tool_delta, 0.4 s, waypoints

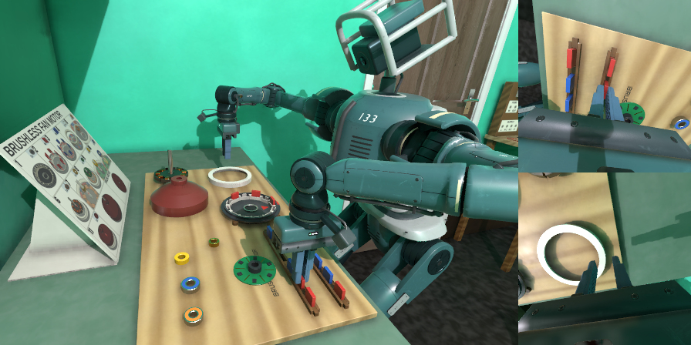R -101 353 1027, 1 100 0, -30 1 95, 28. L 97 388 449, 0 100 -1, -95 -1 -31, 6. Base. Camera 431, 2 38 93, 100 -5 0

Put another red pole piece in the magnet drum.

L489503465500500500494 B500500500
